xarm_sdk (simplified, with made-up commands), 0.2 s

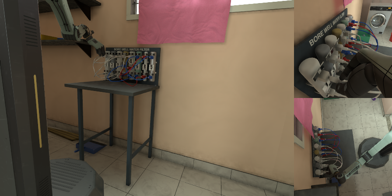R 818 151 969, 56 5 -83, -17 -97 -17, 2, tips 20 41 149, 21 71 150, 8 53 89, -13 48 80. Base. Camera -565 -648 887, 95 23 -20, 24 -97 5
arm.set_servo_cartesian([817.7, 150.6, 968.9, -168.3, -32.4, -16.1])
arm.set_gripper_position(13)
arm.move_thumb(19.6, 41.0, 148.8)
arm.move_index(21.3, 70.7, 150.3)
arm.move_middle(7.5, 52.9, 89.0)
arm.move_ring(-13.4, 48.1, 79.8)
base.move(0.0, 0.0, 0.0)

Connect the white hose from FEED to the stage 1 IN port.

arm.set_servo_cartesian([818.6, 149.9, 969.4, -168.3, -32.4, -16.1])
arm.set_gripper_position(0)
arm.move_thumb(19.6, 46.0, 148.8)
arm.move_index(22.4, 65.7, 150.3)
arm.move_middle(7.4, 52.9, 89.2)
arm.move_ring(-13.4, 48.1, 79.9)
base.move(-0.1, 0.0, 0.0)
